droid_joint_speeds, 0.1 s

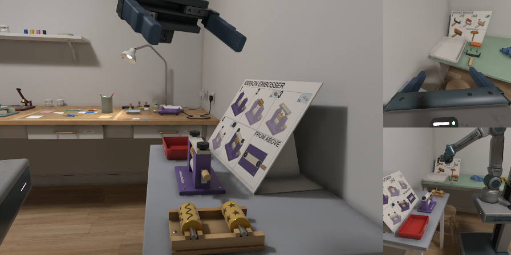R joints -3 0 -12 124 -74 56 -67, 455 -242 318, 22 -84 -50, -97 -25 -1, 110. Torso joints 442. Camera 339 -537 274, 34 92 -20, 94 -35 3

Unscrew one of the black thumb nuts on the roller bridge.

[0.01, 0.01, 0.00, 0.01, 0.01, -0.03, 0.20, 0.00, 0.000]
